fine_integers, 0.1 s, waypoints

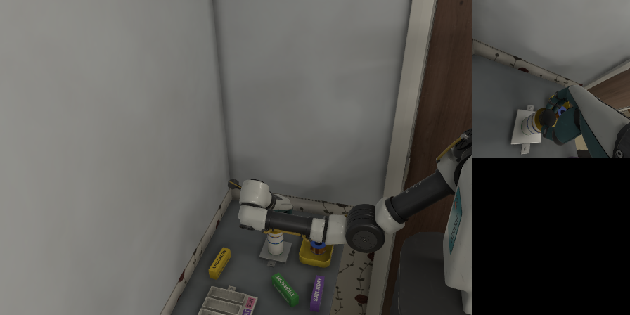R 509 -294 933, 0 -1 -100, -42 -91 1, 31, tips 14 21 124, 23 68 126, 5 67 126, -11 43 56, -22 42 51. Base. Camera 232 737 1932, 29 -77 -57, -95 -31 -7
50881,-29396,93344,30601,-6704,79,3130,1373,2144,12433,2343,6799,12583,549,6749,12569,-1053,4255,5601,-2194,4170,5082,0,0,0

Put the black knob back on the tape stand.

50884,-29370,92861,31384,153,-14,4603,1473,1544,12433,2343,7699,12583,552,7685,12553,-953,3955,5901,-2094,3870,5382,-12,31,0
